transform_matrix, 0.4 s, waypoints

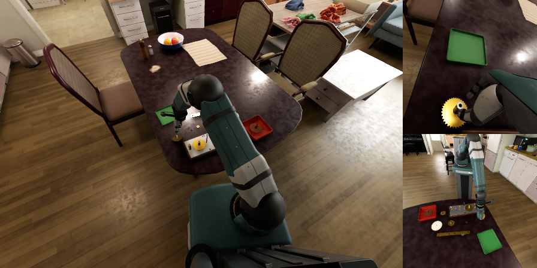R 557 274 64, -44 20 -88, 88 -12 -46, 16, tips 15 25 124, 15 69 125, 6 43 74. Base. Camera 9 167 863, 54 -4 -84, -8 -100 0
matrix: 0.192 0.879 -0.436 0.557 0.974 -0.116 0.196 0.274 0.122 -0.462 -0.878 0.064; gripper: 0.016; thumb: 0.015 0.025 0.124; index: 0.015 0.069 0.125; middle: 0.006 0.043 0.074
base: 0.000 0.000 0.000

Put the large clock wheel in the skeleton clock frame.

matrix: 0.169 0.873 -0.457 0.546 0.979 -0.097 0.178 0.279 0.111 -0.477 -0.872 0.044; thumb: 0.015 0.024 0.124
